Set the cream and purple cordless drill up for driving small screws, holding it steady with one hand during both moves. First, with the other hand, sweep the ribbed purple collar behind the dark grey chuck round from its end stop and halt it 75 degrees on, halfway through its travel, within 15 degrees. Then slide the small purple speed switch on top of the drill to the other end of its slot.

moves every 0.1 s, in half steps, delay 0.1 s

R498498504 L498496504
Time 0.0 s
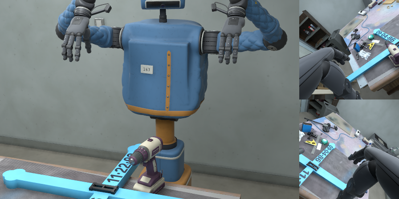C520 R433590624500600500468500405096t517487622i529606624m506607625r482607621e405582704 L565590607500600500532500595096t517513622i529394623m506393625r482393621e623589667

R498502504 L498502504e494512492
R498514504e498506504 L498514504e488534484
R498532502e496516506 L498532502e486554480
R498544502e494528506 L498544502e486564482
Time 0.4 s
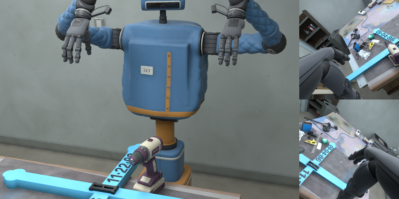C520 R433593624500600500468500405096t517487622i529606624m506607625r482607621e404583705 L565593607500600500532500595096t517513622i529394623m506393625r482393621e622592666

R498552502e492538504 L498552502e488570482
R498542504e496536500 L498542502e488560484
R500538504e498534500 L498536504e488554486
R500538506e498536498 L500536506e488554486
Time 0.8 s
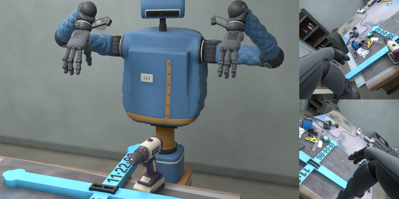C520 R433603623500600500468500405096t517487622i529606624m506607625r482607621e403590706 L564604607500600500532500595096t517513622i529394623m506393625r482393621e620606663

R498538504e498536498 L500540504e488554486
R498538504e498536498 L498538502e486554484
R500536504e498536498 L498536504e482556482
R500526504e502530496 L498526506e480550480
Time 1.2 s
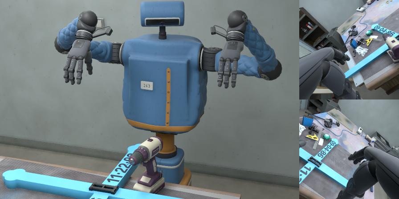C520 R433613624500600500468500405096t517487622i529606624m506607625r482607621e402598706 L565613607500600500532500595096t517513622i529394623m506393625r482393621e618618660

Le480534482
hold
R500494506
L500498504
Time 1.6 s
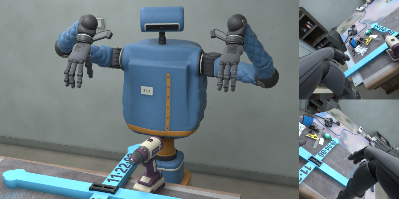C520 R433615624500600500468500405096t517487622i529606624m506607625r482607621e402602706 L565615607500600500532500595096t517513622i529394623m506393625r482393621e615625657

hold
hold
R498500502
Rr501485501
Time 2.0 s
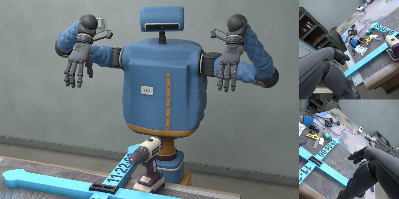C520 R433615624500600500468500405096t517487622i529606624m506607625r482607621e402602706 L565615607500600500532500595096t517513622i529394623m506393625r482393621e615625657

Rr504457493
Rr505438466
Rr503451449
Rr501477458
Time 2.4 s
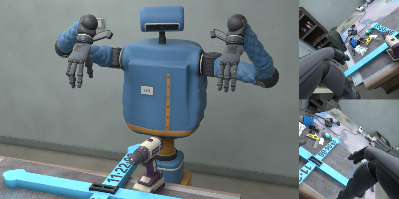C520 R433615624500600500468500405096t517487622i529606623m506607625r487551602e402602706 L565615607500600500532500595096t517513622i529394623m506393625r482393621e615625657

Rr500496479
Rr500499493
Rr500501496
Lm500504500
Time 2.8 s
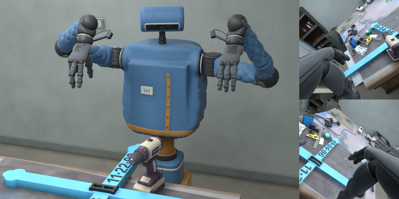C520 R433615624500600500468500405096t517487622i529606623m506607625r487539569e402602706 L565615607500600500532500595096t517513622i529394623m506393625r482393621e615625657

Lm500524498r501516502
Rr500500499 Lm500550481r504543493
Li500501500m500555457r505562466
Lm500535457r503548449
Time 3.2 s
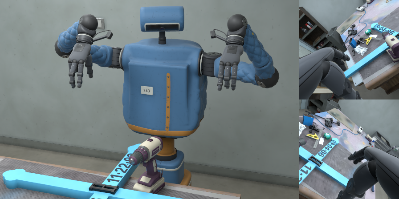C520 R433615624500600500468500405096t517487622i529606623m506607625r487541567e402602706 L565615607500600500532500595083t517513622i529394624m506432615r485424619e615625657

Lm500513473r501523458
Lm500503492
Lm500502495r500501493
L498498504t500499500i500504501r500499495
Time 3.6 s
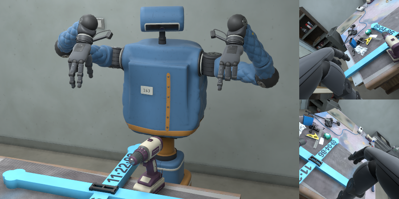C520 R433615624500600500468500405096t517487622i529606623m506607625r487540567e402602706 L565615607500600500532500595071t517513622i529395624m506456579r487460571e615625657

R506510502498500496500 L478504503498506496500t500495501i499509501m500500497e494496496
R514526498496502492500 L452514501494514492500t500494502i499508501e490488494
R520544494494504486500 L424524500492522488500t500492502e484484490
R526556491492504484500 L408530498492528486500t500495501
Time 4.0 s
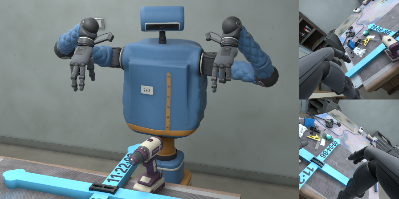C520 R436619623504600498467499406096t517487622i529606623m506607625r487540567e401603706 L558618607504600497538501592062t517508623i528404625m506456575r487459567e615624657

R530560489492502482500 L402534496490530486500
R532560489492502480500 L404534496490532486500
R532560489490504480500 L410532498490532484500
R534558489490504480500 L414530498490530484500
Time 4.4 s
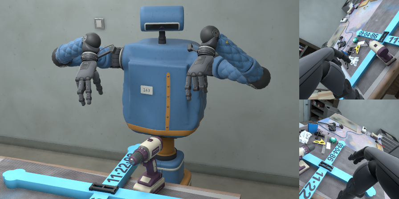C520 R443633620518598491465498406096t517487622i529606623m506607625r487540567e397613705 L538626605514598488559501581058t517504624i528404625m506456575r487459567e605624651

R534558489489504478500 L418530498490530486500
R534560489489504478500 L422530498490532486500
R534560489489504478500 L426530498488532484500
R534558487489504478500 L430528498488530484500
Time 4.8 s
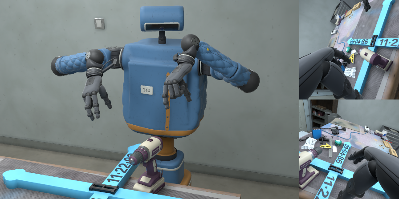C520 R451646616532593483462497408096t517487622i529606623m506607625r487540567e395623705 L520633603521595477576499565058t517504624i528404625m506456575r487459567e594626647

R532556487489504478500 L434526498490530484500
R534554489489504478500 L438526497490532486500
R532552489487504478500 L444526497490532486500
R532550489487504478500 L448524497490532484500
